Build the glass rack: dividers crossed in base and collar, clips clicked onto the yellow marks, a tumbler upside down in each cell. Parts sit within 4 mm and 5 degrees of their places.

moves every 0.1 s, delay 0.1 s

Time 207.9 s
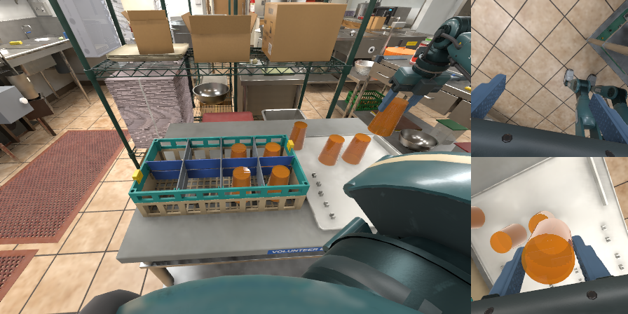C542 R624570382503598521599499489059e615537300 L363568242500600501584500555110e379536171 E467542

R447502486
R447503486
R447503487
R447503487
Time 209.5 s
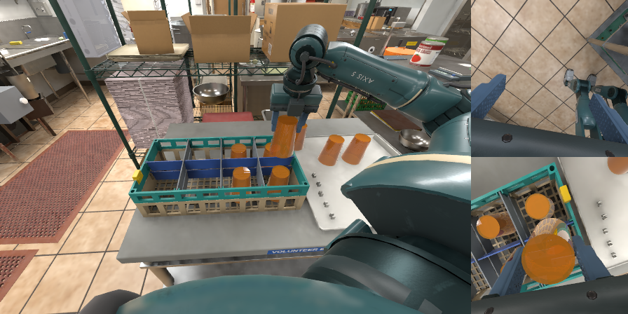C542 R534573357503598520599499489059e601541319 L363568242500600501584500555110e379536170 E467542

R449500486
R449502486
R448502486e456498525
R448501486e455487520 Le500500500
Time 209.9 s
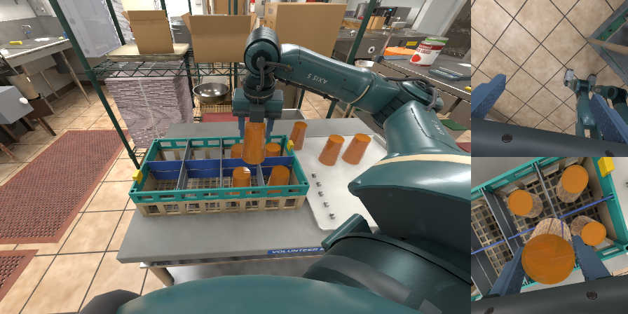C542 R511574351503598520599499489059e584542332 L363568242500600501584500555110e379536170 E467542

R449501486e456482516
R448502486e454482513
R450503487e454489510
R456506488e459496507
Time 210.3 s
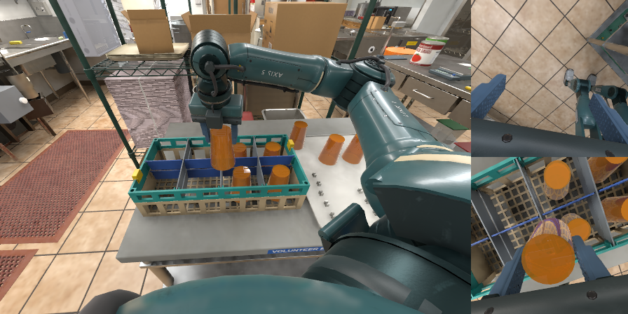C542 R489574345504598521599499489059e563535339 L363567242500600501584500555110e379536170 E467542

R464509490499499500500e466502504
R477510494e477502501
R488511496
R496506499
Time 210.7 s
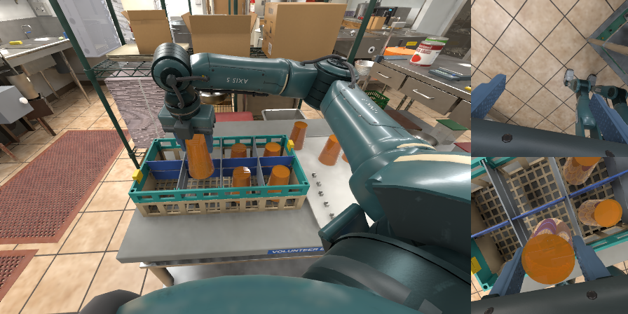C542 R476578341504598520599498490059e548534341 L363567242500600501584500555110e379535170 E467542

R499501500500500501500
R500500500
hold
R500501500
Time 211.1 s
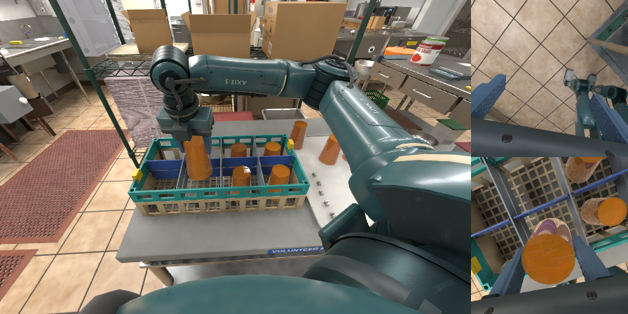C542 R475579341503598520599499490059e547535341 L363567242500600501584500555110e379535171 E467542

R500507500
R501516500
R501529500501500500500
R501539500
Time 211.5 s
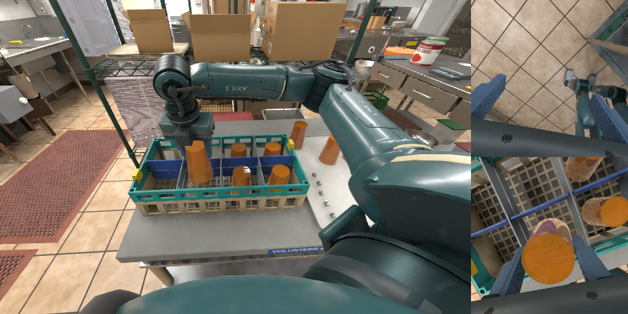C542 R475584341503598520599499490059e547536341 L363567242500600501584500555110e379535171 E467542

R501545500
R500544500
R500537500
R500526500
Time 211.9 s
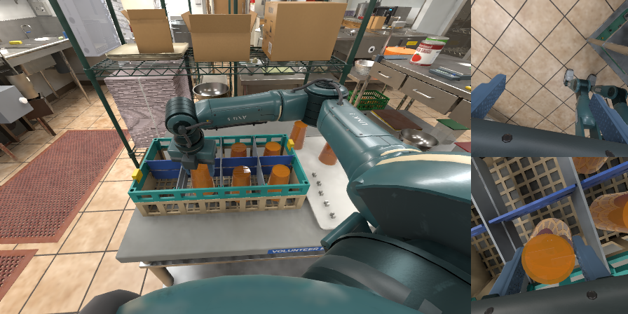C542 R475603341503598520599499490059e548545341 L363567242500600501584500555110e379535171 E467542

R500517500
R500511500
R500506500
R500502500500500500512
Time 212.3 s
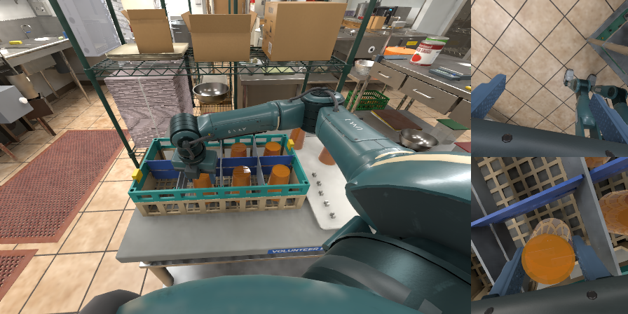C542 R475609341503598521599500490059e548549341 L363567242500600501584500555110e379535171 E467542

hold
hold
hold
hold
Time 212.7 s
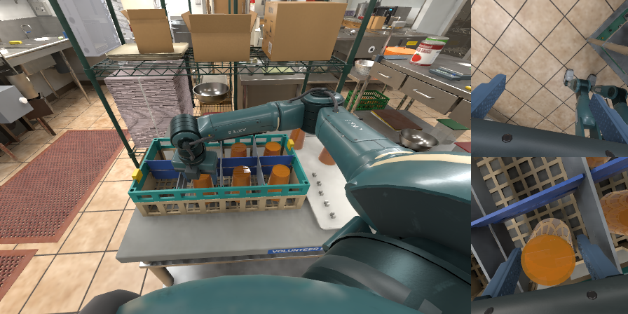C542 R475610341503598521599499490071e548549341 L363567242500600501584500555110e379535171 E467542

hold
R500492500
R500483500
R500473500
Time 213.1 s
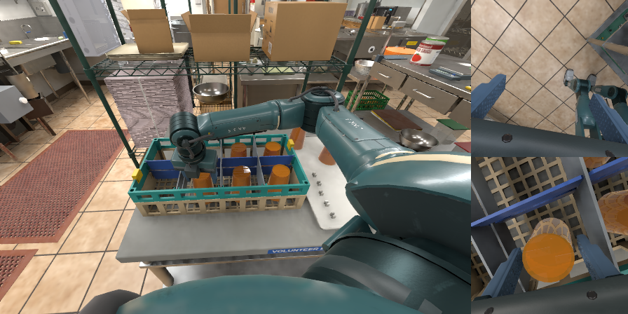C542 R475607341503598521599499490071e548549341 L363567242500600501584500555110e379535171 E467542

R502466500500500500507e502481501
R508464503
R517468506
R528479510499500500500
